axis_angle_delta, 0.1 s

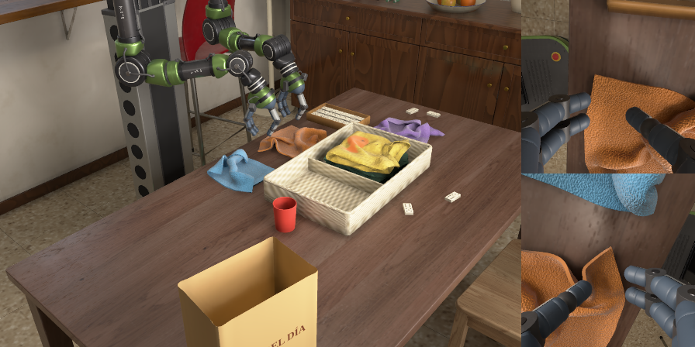R 435 -56 73, -3 -1 -100, -96 -28 3, 31, tips 0 -24 145, 12 24 146, -12 24 147. L 438 121 64, -3 0 -100, 99 -12 -3, 34, tips 0 26 145, 12 -25 147, -12 -25 147. Base. Camera 1375 -1364 864, -51 70 -51, 82 57 -4

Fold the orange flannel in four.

right position: 0.1 0.0 -1.4; rotation: 0.54 -0.84 0.00 0.4; thumb: 0.0 0.0 0.0; index: 0.0 0.0 0.0; middle: 0.0 0.1 0.0
left position: 0.0 0.1 -1.1; rotation: -0.24 -0.76 -0.61 0.8; gripper: 3.4; thumb: 0.0 0.0 0.1; index: 0.0 0.0 0.0; middle: 0.0 0.0 0.0
base: 0.0 0.0 0.0
